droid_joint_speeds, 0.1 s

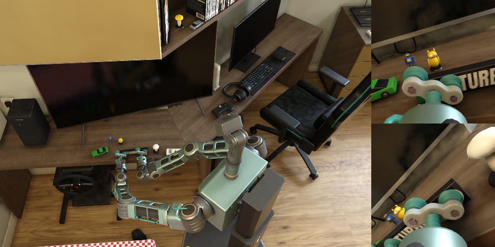R joints 64 -19 69 36 1 100 -32, 673 21 794, 76 -65 -1, -57 -65 -50, 0. L joints 69 24 58 56 -44 -2 -115, 755 117 794, 76 -65 -1, -57 -66 -49, 0. Torso joints 604. Camera -314 716 2515, 42 -47 -78, -75 -66 0

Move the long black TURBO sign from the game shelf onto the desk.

[0.00, 0.00, 0.00, 0.00, 0.00, -0.01, 0.00, 1.00, -0.01, -0.03, 0.01, -0.04, 0.01, 0.00, 0.01, 1.00, 0.000]
